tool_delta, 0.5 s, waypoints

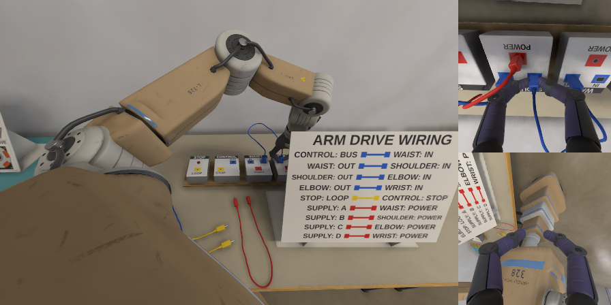R 415 246 -123, -39 91 15, 8 19 -98, 28, tips 0 -23 146, 0 22 146. L 207 443 429, 1 98 21, -100 3 -8, 8, tips 0 12 144, 0 -13 145. Base. Head 50 44. Camera 1339, 0 69 72, 100 0 0

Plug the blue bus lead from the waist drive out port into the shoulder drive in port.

R500500500500500500499t500500500 L499500498500500500492t500469481i500545468 B500500500 E499500
